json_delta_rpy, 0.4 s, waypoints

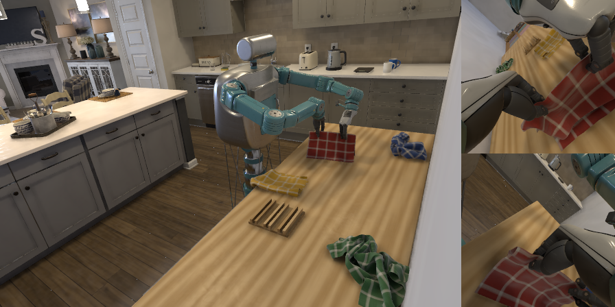R 403 51 979, 0 0 -100, -4 100 0, 0, tips 13 35 125, 19 49 125, 4 52 126. L 535 59 978, 1 0 -100, -4 100 0, 0, tips 15 -36 125, 23 -50 125, 5 -50 125. Base. Camera 928 -1404 1616, -56 71 -43, 81 58 -11

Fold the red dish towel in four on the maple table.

{"right": {"position": {"x": -28.4, "y": 4.7, "z": 35.3}, "rotation": {"roll": -0.2, "pitch": 0.3, "yaw": -0.9}, "thumb": {"thumb_x": 4.3, "thumb_y": 20.9, "thumb_z": -7.0}, "index": {"index_x": 0.8, "index_y": -11.6, "index_z": -4.4}, "middle": {"middle_x": 0.9, "middle_y": -8.0, "middle_z": -4.1}}, "left": {"position": {"x": -28.5, "y": 1.5, "z": 36.2}, "rotation": {"roll": 0.0, "pitch": 0.0, "yaw": -1.2}, "thumb": {"thumb_x": 1.9, "thumb_y": -21.1, "thumb_z": -7.8}, "index": {"index_x": -2.6, "index_y": 12.5, "index_z": -4.8}, "middle": {"middle_x": 0.1, "middle_y": 5.8, "middle_z": -2.9}}}
